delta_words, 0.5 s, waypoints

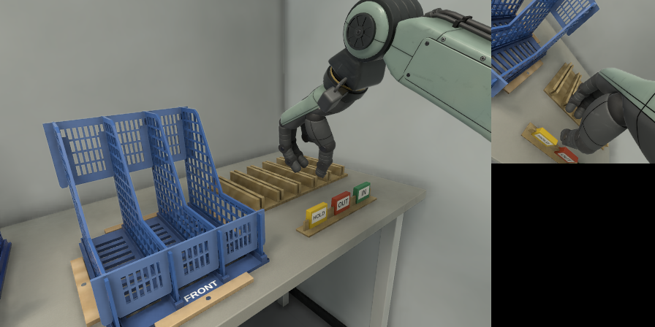R 115 177 507, 17 97 20, -63 -5 77, 30, tips 19 31 148, 30 81 150, 8 81 150, -13 49 80. Camera 325, -1 31 95, 100 5 0

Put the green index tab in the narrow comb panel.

R right 157 down 43 away 121 tipnear 2 ccw 1 tipleft 1 open 1t500500500i500500500m500500500r500500500
